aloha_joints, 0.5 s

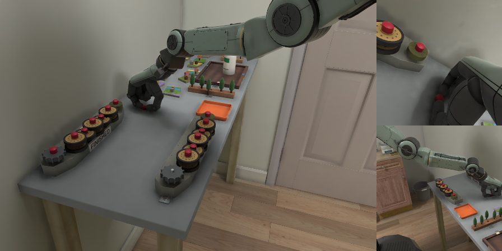R joints 10 41 35 14 -40 -24, 807 -72 736, 0 0 -100, 99 11 0, 3, tips 22 39 128, 24 71 130, 8 52 86, -13 49 76. Torso joints 654. Base. Camera 185 562 1198, 50 -70 -51, -80 -59 3
[0.170, 0.713, 0.607, 0.251, -0.707, -0.417, 0.03, 0.022, 0.039, 0.128, 0.024, 0.071, 0.130, 0.008, 0.052, 0.086, -0.013, 0.049, 0.076, 0.654, 0.000, 0.000, 0.000]

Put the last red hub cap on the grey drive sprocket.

[0.157, 0.622, 0.842, 0.207, -0.845, -0.353, 0.00, 0.022, 0.044, 0.127, 0.025, 0.067, 0.129, 0.008, 0.052, 0.078, -0.013, 0.050, 0.071, 0.654, 0.000, 0.000, 0.000]
